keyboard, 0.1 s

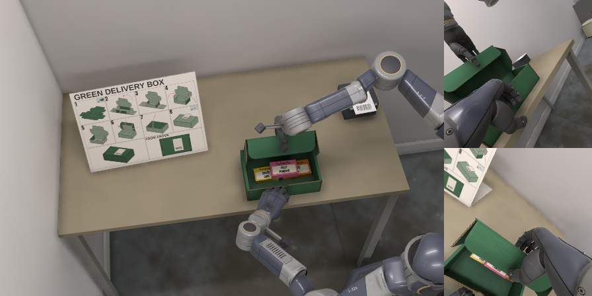R 119 1554 1005, 1 99 -16, -15 16 98, 48, tips 15 15 124, 21 77 125, 4 77 125, -13 78 121, -27 80 109. L 116 1707 854, 23 88 40, -45 47 -76, 31, tips 15 -24 124, 21 -70 125, 4 -70 125, -12 -71 122, -28 -72 109. Base. Camera 2539, -4 84 54, 100 5 0

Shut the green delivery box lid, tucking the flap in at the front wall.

R> x2 index 1 0 0
